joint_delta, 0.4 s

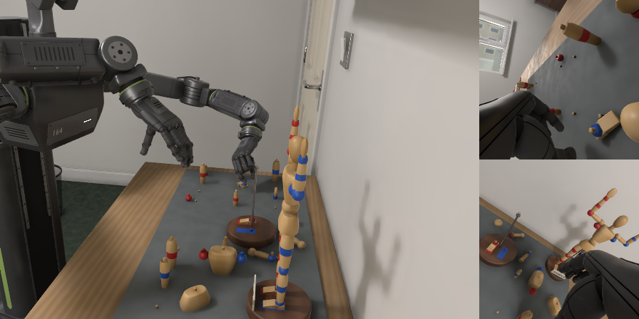R joints 131 53 -116 112 -97 68 -120, 529 -207 243, 0 0 -100, 100 0 0, 81, tips 13 -10 103, 18 89 104, 3 90 105, -11 90 102, -24 88 86. L joints 71 46 -74 79 116 -61 -104, 592 165 53, 46 -21 -86, 41 91 0, 14, tips 13 -21 104, 13 -58 105, 5 -37 62, -8 -34 55, -18 -32 50. Torso joints 586. Base. Camera 892 -852 538, -29 88 -38, 94 33 6

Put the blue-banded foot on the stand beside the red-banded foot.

L460520532477557431315500t500500500i500501500m500500499r500500499l500500499 B500500500
